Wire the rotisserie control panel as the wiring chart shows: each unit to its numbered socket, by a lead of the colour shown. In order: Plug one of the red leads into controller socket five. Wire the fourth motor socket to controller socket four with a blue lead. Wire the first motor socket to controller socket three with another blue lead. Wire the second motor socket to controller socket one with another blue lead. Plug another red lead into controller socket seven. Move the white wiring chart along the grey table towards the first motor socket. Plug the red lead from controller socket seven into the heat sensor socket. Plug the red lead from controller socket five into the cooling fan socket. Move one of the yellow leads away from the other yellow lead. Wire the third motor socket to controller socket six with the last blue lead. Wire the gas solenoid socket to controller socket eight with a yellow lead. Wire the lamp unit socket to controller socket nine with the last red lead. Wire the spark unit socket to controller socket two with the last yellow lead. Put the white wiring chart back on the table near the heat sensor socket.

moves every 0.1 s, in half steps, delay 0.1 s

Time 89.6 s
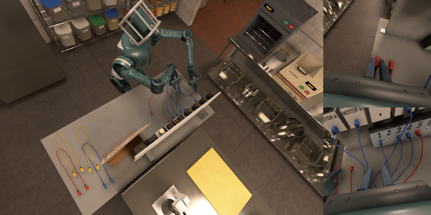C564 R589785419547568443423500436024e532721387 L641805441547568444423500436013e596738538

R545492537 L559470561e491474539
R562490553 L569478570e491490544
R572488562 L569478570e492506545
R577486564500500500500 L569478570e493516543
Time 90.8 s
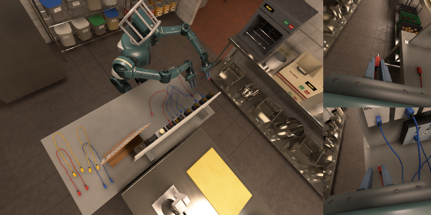C564 R626790436545569443422499437024e547734418 L668792470547568443423500436013e593738555

R506564493e505538506
R502536495e503522503
Re502508499
R499500498
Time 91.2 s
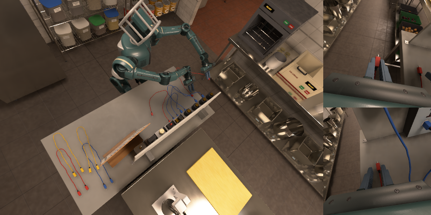C564 R627804435546568443422500437024e548742419 L668792470547568443423500436013e593738555

hold
hold
R510518489
R519534478
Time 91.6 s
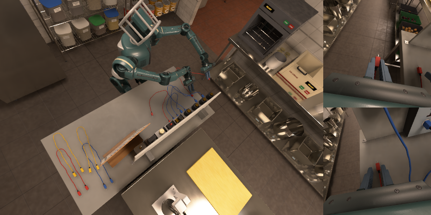C564 R627804435546568443423500437024e548742419 L668792470547568443423500436013e593738555

R517540479
R511532486500498500500
R506530493
R503528497
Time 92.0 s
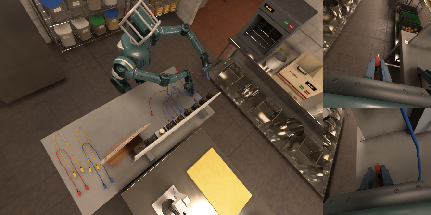C564 R630812431546568444423500436024e548747419 L668792470547568443423500436013e593738555

R502518499
hold
R500500500500500500476
hold
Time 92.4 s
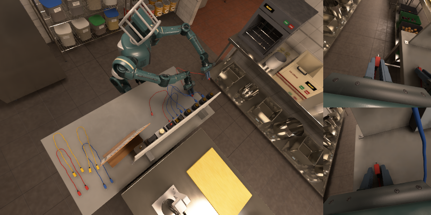C564 R631815430547568444423500436024e548750420 L668792470547568443423500436013e593738555

hold
hold
hold
hold
R495472504e499476494
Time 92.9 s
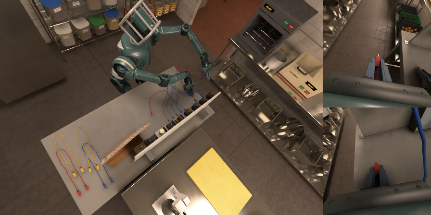C564 R631815430546568444423500436013e548750420 L668792470547568443423500436013e593738555

R488444512e500456491 Le500500500
R480428518e499448487
R470426525e496448486 L497496503
R457420531e493442485 L476482515
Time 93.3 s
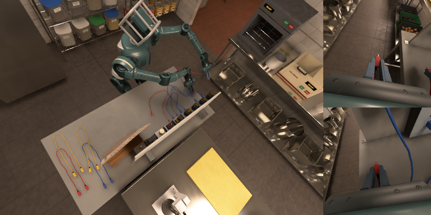C564 R627803433547568444423500436013e548743418 L668792470547568443423500436013e593738555

R442416531500500500500e488434479 L449464528
R427424513500494500500e479436454 L422456527500492500500
R418438489500486500500e467438427 L406462516500484500500
R416458459501480502500e453444405 L396472503501478502500
